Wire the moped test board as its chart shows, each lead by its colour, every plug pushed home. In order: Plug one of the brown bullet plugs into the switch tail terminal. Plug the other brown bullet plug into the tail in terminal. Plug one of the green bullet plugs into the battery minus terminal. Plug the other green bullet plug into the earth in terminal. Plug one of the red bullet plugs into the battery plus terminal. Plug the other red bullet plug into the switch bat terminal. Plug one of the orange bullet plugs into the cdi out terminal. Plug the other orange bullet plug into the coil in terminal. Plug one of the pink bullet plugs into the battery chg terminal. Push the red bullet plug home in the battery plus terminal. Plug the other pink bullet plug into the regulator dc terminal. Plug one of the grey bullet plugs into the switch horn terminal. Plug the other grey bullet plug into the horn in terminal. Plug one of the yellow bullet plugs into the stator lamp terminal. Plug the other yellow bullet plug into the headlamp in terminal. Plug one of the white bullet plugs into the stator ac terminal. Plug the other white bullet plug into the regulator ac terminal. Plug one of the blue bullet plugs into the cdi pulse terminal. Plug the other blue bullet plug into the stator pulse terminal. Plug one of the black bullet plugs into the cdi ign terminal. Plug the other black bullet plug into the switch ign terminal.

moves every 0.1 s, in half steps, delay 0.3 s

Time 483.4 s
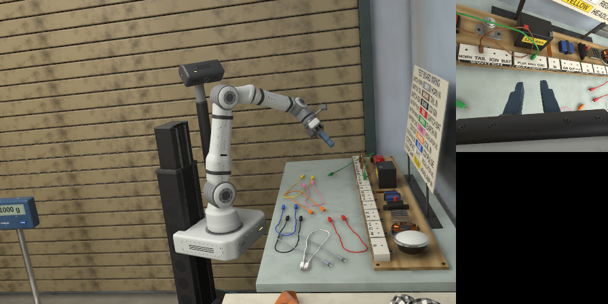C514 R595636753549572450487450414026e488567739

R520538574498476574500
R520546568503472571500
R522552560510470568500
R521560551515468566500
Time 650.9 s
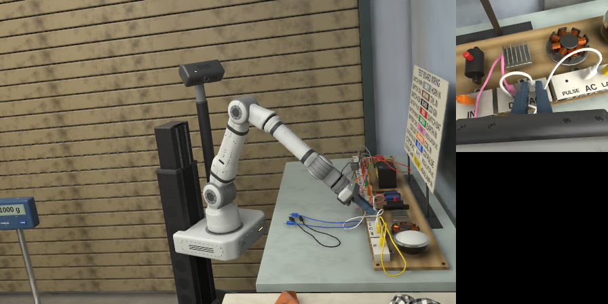C514 R603667633568570477467500406012e504576698

R493488501502500501500
R484474506503500503500
R466446513506502507500
R446422518510504513506
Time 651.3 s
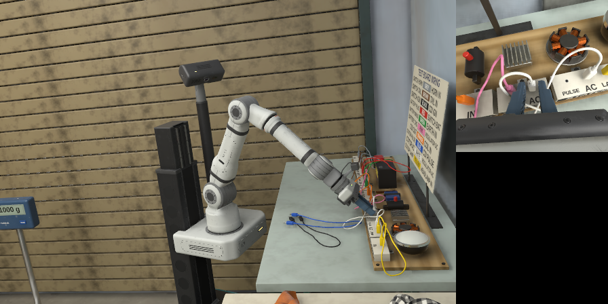C514 R603667633567570477467500406020e504576698

R431414522518508523500
R423420525527512538500
R420434528534516548500
R415446530537518554500
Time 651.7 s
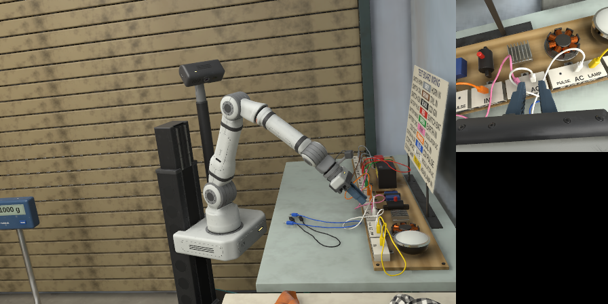C514 R595655636562576479465503406020e497572703

R414462536539520556500
R416480542539518556500
R420498548541518555500
R424516549541518555500
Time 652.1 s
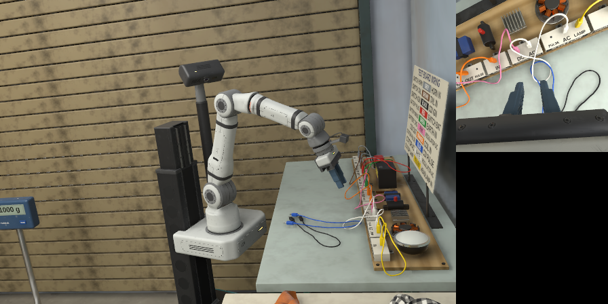C514 R578642642532595494452510413026e491569707

R432532551541518555500
R437548553541518555500
R443564549542518554500
R451580546540518553500
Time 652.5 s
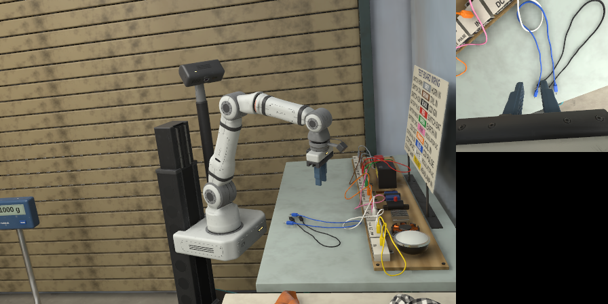C514 R561642651494598519436511424026e496571703

R461586539536514547500
R472584529528510536500
R481570518516508523500
R491550511507504510500
